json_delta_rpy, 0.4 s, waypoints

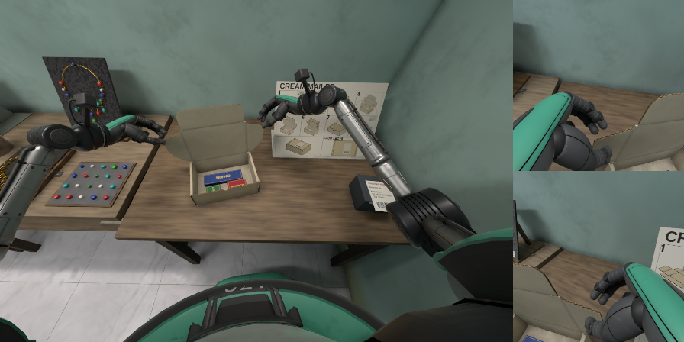R 587 -94 212, -8 71 -70, 99 11 0, 24, tips 15 27 124, 23 66 125, 6 67 125, -10 40 66, -21 39 60. L 543 235 211, 13 -70 -70, -98 -19 0, 23, tips 15 -27 124, 24 -65 126, 6 -66 125, -10 -40 66, -22 -39 60. Base. Head -7 49. Camera 106 -9 571, 60 -8 -79, -12 -99 1

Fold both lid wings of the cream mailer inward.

{"right": {"position": {"x": -0.5, "y": 22.8, "z": -21.6}, "rotation": {"roll": 0.0, "pitch": -0.1, "yaw": -0.1}, "grip": 0.13, "thumb": {"thumb_x": 0.1, "thumb_y": 6.4, "thumb_z": 0.0}, "index": {"index_x": 0.0, "index_y": -6.4, "index_z": -0.1}, "middle": {"middle_x": 0.0, "middle_y": -6.8, "middle_z": 0.0}, "ring": {"ring_x": -0.1, "ring_y": 0.7, "ring_z": -0.3}, "little": {"little_x": 0.3, "little_y": 0.7, "little_z": -0.4}}, "left": {"position": {"x": 7.0, "y": -19.1, "z": -20.8}, "rotation": {"roll": 0.1, "pitch": 0.5, "yaw": -1.3}, "grip": 0.09, "thumb": {"thumb_x": 0.1, "thumb_y": -6.5, "thumb_z": 0.0}, "index": {"index_x": 0.1, "index_y": 10.0, "index_z": 0.1}, "middle": {"middle_x": 0.0, "middle_y": 8.4, "middle_z": 0.1}, "little": {"little_x": 0.2, "little_y": 0.0, "little_z": 0.1}}, "head": {"pan": -0.1, "tilt": -0.1}}
